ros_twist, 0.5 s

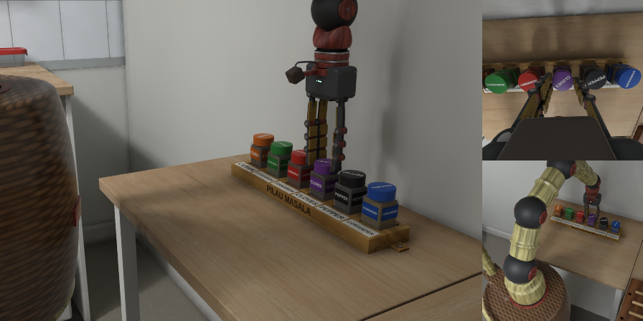R 649 176 108, 1 0 -100, 37 -93 0, 47. Base. Camera 325 -761 416, 16 94 -31, 99 -16 1

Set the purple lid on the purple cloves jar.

twist: {linear: {x: 0.000, y: 0.000, z: 0.001}, angular: {x: 0.00, y: 0.00, z: 0.00}}
gripper: {position: 0.057}
cmd_vel: {linear: {x: 0.000, y: 0.000}, angular: {z: 0.000}}
